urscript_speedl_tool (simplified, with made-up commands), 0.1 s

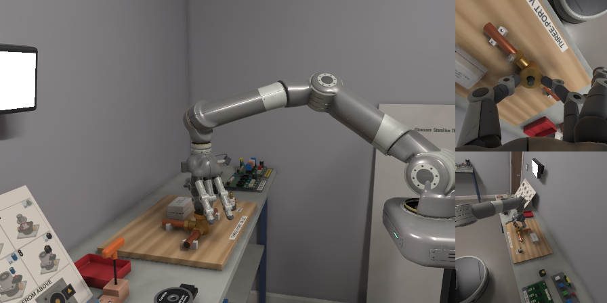R -80 412 1090, 0 100 0, 49 0 -87, 40, tips 0 -33 175, 30 118 162, 0 30 178, -30 119 162. Base. Camera 1379, 0 21 98, 100 1 0

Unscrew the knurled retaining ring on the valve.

speedl(in_tool([-0.003, -0.006, -0.008, 0.00, 0.00, -2.08]), a=5)
rq_move(213)
set_thumb([0.000, -0.038, 0.010])
set_index([0.000, -0.020, 0.017])
set_middle([0.000, 0.057, 0.019])
set_ring([0.000, -0.021, 0.016])
set_base([0.000, 0.000, 0.00])
